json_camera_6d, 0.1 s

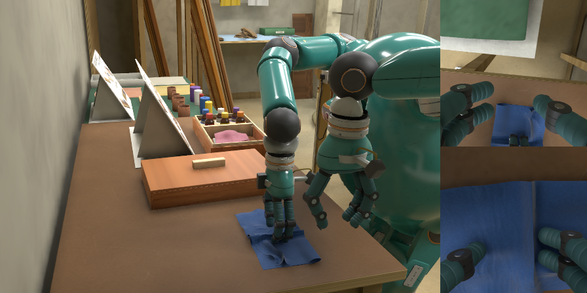R 120 179 921, -1 94 33, 21 32 -92, 48, tips 0 -35 145, 12 31 146, -12 30 147. L 193 117 699, -1 94 35, -96 9 -27, 36, tips 0 27 145, 12 -26 146, -12 -26 147. Base. Camera 502, 0 -94 -34
{"right": {"position": [0.120, 0.179, 0.921], "rotation": [0.977, -0.056, 0.204, 0.211, 0.325, -0.922], "gripper": 0.048, "thumb": [0.000, -0.035, 0.145], "index": [0.012, 0.031, 0.146], "middle": [-0.012, 0.030, 0.147]}, "left": {"position": [0.193, 0.117, 0.699], "rotation": [0.289, 0.334, -0.897, -0.957, 0.094, -0.273], "gripper": 0.036, "thumb": [0.000, 0.027, 0.145], "index": [0.012, -0.026, 0.146], "middle": [-0.012, -0.026, 0.147]}, "base": [0.000, 0.000, 0.000]}

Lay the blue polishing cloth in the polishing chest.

{"right": {"position": [0.120, 0.182, 0.922], "rotation": [0.977, -0.058, 0.204, 0.212, 0.322, -0.923], "gripper": 0.040, "thumb": [0.000, -0.031, 0.145], "index": [0.012, 0.027, 0.146], "middle": [-0.012, 0.025, 0.147]}, "left": {"position": [0.193, 0.117, 0.699], "rotation": [0.289, 0.334, -0.897, -0.957, 0.095, -0.273], "gripper": 0.036, "thumb": [0.000, 0.028, 0.145], "index": [0.012, -0.027, 0.146], "middle": [-0.012, -0.026, 0.146]}, "base": [0.000, 0.000, 0.000]}
